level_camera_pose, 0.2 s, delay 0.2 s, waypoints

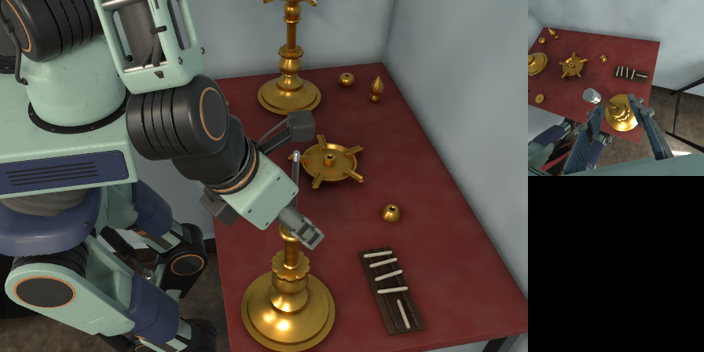R 36 520 431, 39 86 32, 64 0 -77, 54. Base. Camera 1466, 0 71 70, 100 0 0
R509630358539586532564500423054 B500500500

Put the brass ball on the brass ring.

R509613357534587536573500431054
